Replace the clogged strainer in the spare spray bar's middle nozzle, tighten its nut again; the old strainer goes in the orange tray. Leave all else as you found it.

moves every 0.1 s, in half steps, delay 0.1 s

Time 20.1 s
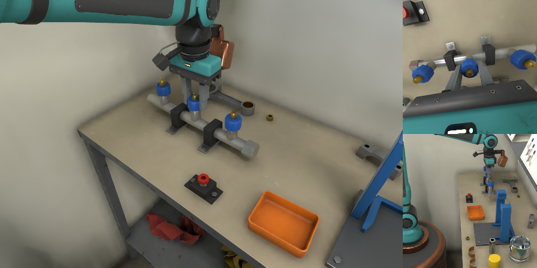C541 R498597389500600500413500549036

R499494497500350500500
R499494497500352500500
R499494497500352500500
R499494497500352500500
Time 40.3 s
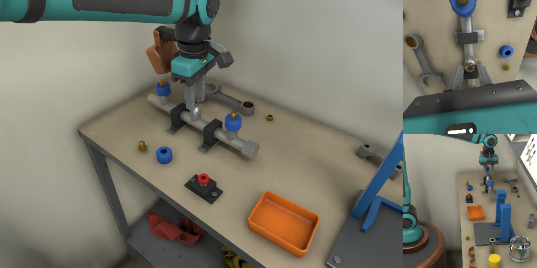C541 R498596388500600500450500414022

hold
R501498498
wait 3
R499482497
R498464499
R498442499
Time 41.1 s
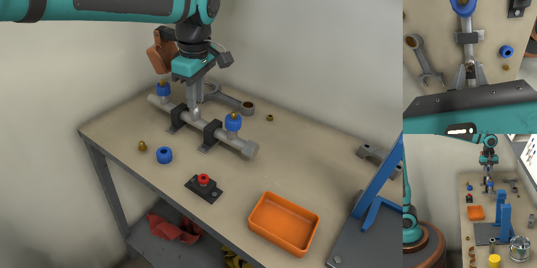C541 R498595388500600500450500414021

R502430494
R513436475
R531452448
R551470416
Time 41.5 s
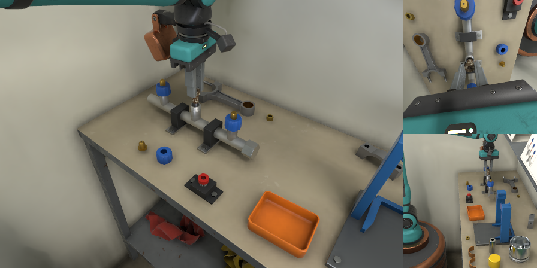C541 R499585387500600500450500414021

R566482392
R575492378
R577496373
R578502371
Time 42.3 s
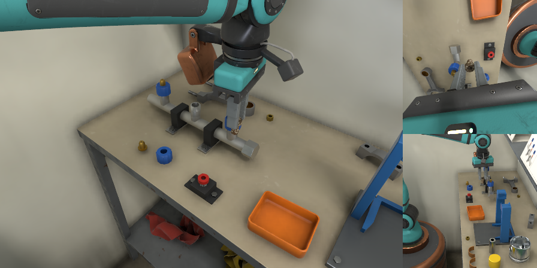C541 R520583353499600501450501414021

R577532373
R573548378
R567560388
R552570414
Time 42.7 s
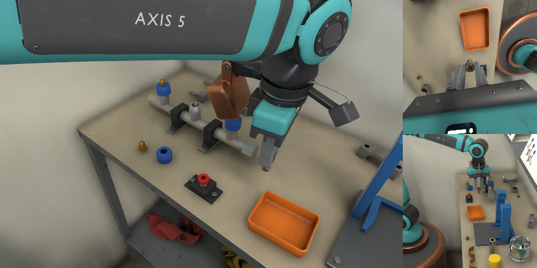C541 R532588333499600501450501414021

R534570440
R518556468
R508540484
hold
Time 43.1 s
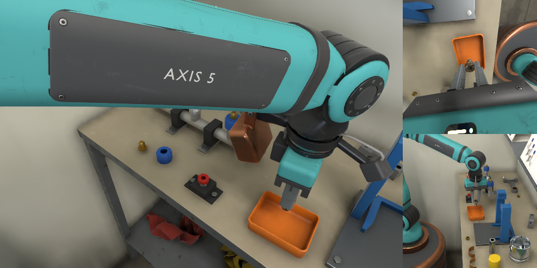C541 R539599321500600501450500414021

R499508497
hold
hold
hold
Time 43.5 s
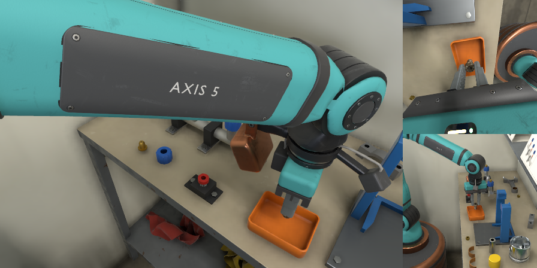C541 R540602320500600500450500414021

R498512499
R498528499
R498542499
R498546499
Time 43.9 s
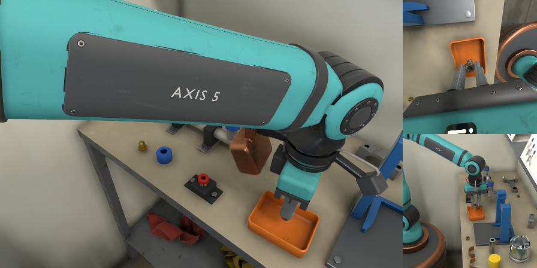C541 R540605320500600500450500414021

R498538499
R498528499
R498514499
hold
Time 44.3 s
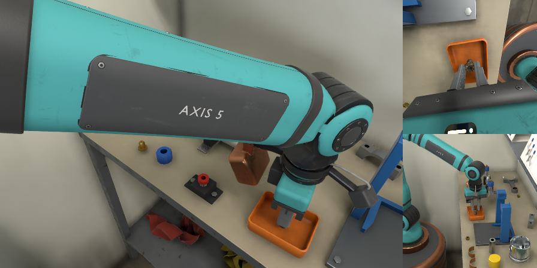C541 R540611321500600500450500414021

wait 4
R498500499
hold
hold
R496500501500500500518
hold
hold
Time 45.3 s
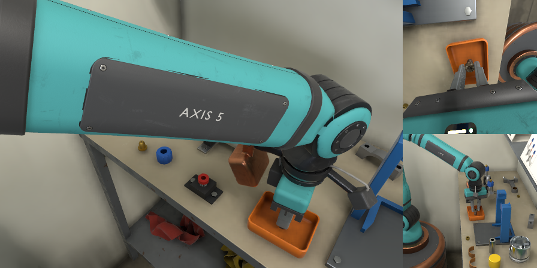C541 R540611321500600500450500414030

hold
hold
hold
R499488497500500500504
R496480501
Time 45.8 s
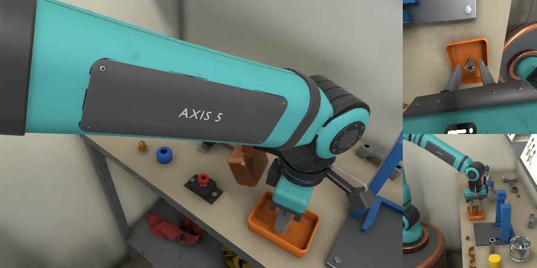C541 R539612321500600500450500414041

R482470508
R460466522
R431468539
R407474554
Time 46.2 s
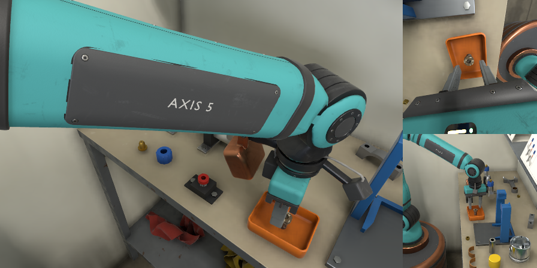C541 R536608323500600500449500414043

R391484563
R383492567
R380500568
R383504567
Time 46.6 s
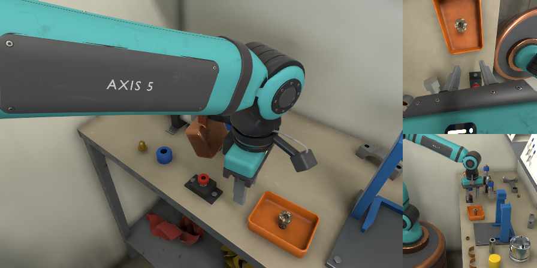C541 R520605333500600500449500414043

R399514557
R418520545
R448526528
R474526514
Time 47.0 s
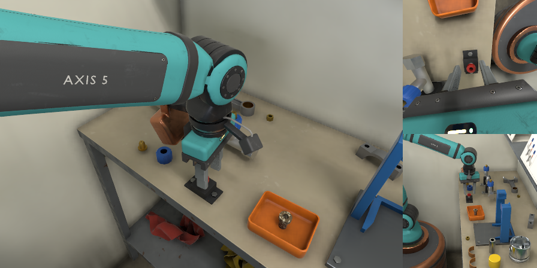C541 R504608342501600500449500414043

R490520505
R497514501
R498508499
hold
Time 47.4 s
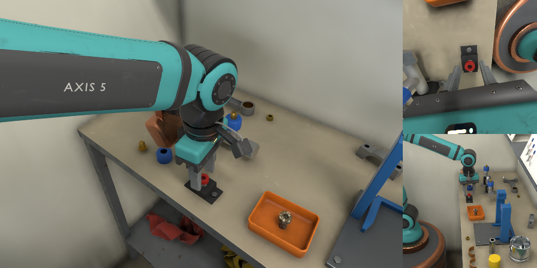C541 R502611343500600500449500414043

hold
hold
R498498499500500500460
R498498499500500500460
R500498500500500500460
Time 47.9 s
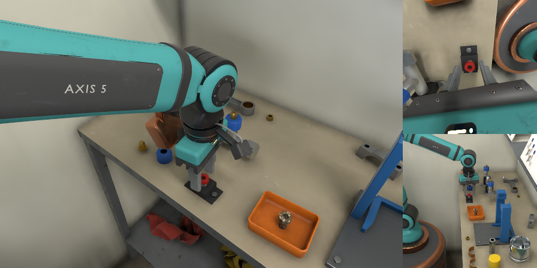C541 R502612343500600500449500414033

R501498498500500500478
hold
hold
hold
R498498499
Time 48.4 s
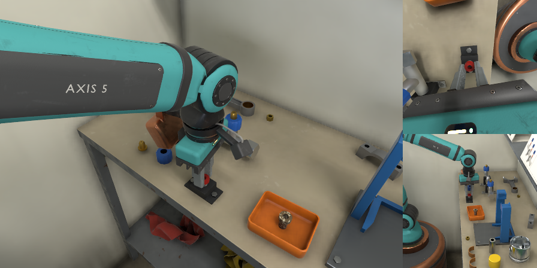C541 R502612343500600500449500414021

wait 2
R498486499
R498472499
R498456499
R499442502
R497426516
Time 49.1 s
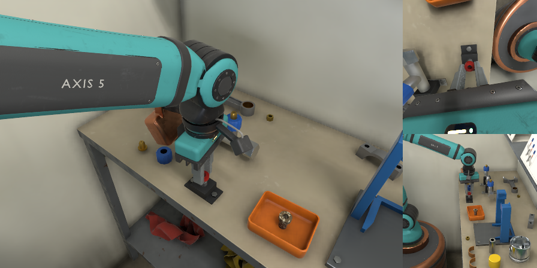C541 R502607343500600500450500414021

R495410537
R492410571
R489420602
R485438626
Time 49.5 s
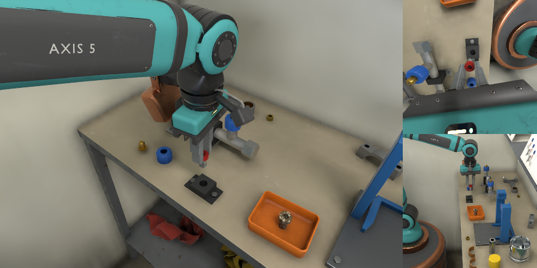C541 R502596348500600500449500414021

R483454638
R481468642
R484482641
R485494624
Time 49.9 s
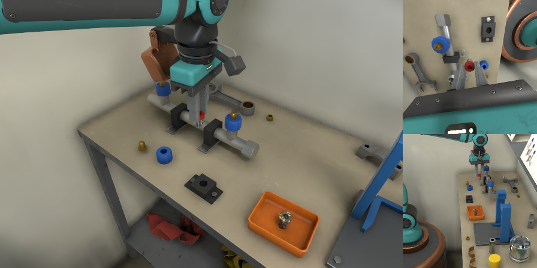C541 R500587369500600499449499414021

R488504600
R492510565
R495512537
hold
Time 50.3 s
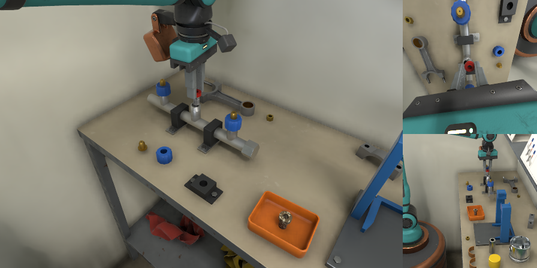C541 R498587387500600499449499414021

hold
hold
hold
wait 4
R499500497
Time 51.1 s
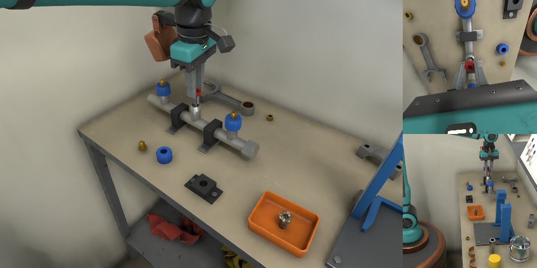C541 R498588389500600500450500414021

R496502499
R496506499
R496510499
R498512499
R499514497
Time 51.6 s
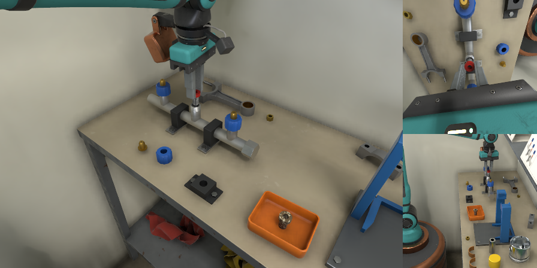C541 R497589389500600500449500414021

R499514497
R499514497
R500514500
R500512500
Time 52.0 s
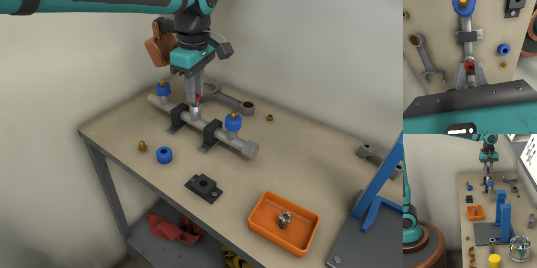C541 R497592389500600500449500414021

R500512500
R499512497
R499514497
R499514497
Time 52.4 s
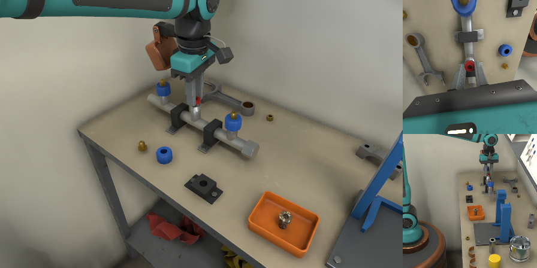C541 R497594389500600500449500414021

hold
hold
hold
R499500497500500500518
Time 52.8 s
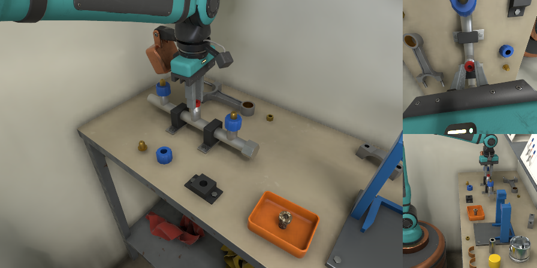C541 R497596389500600500449500414021

hold
hold
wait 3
R500488500
R496480499
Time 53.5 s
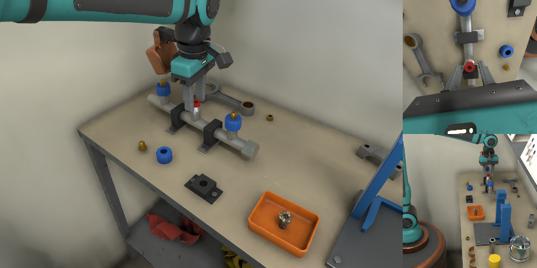C541 R497596389500600500449500414039

R479472488
R455470478
R423476460
R399488449
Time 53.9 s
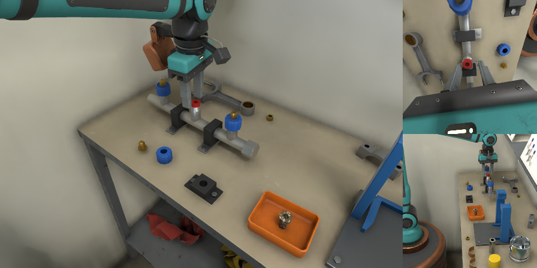C541 R495593388500600500449500414039

R385506442
R381524441
R392550445
R409572453
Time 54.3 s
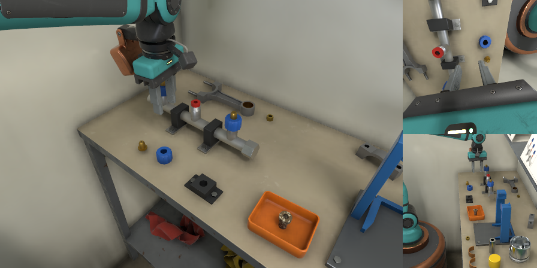C541 R478593380500600500449500414039

R437580467
R462574480
R483556490
R491536495
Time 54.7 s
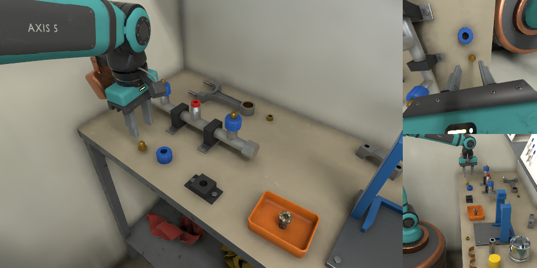C541 R466605374500600500450500414039

hold
R499506497
hold
hold
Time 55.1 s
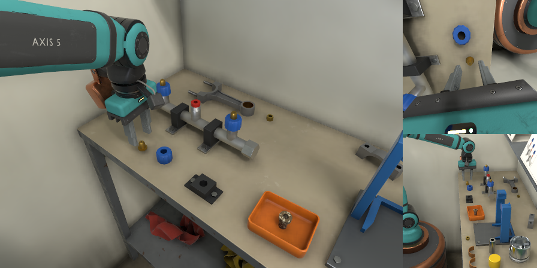C541 R465610373500600500449500414039

hold
R498516499
R498532499
R498540499
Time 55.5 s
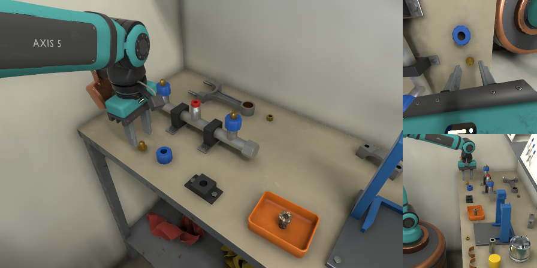C541 R465611373500600500449500414039

R500532500
R501518498
hold
hold
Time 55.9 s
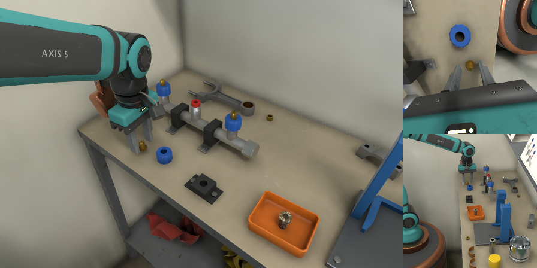C541 R465616373500600500449500414039

hold
R498498499500500500460
hold
hold
hold
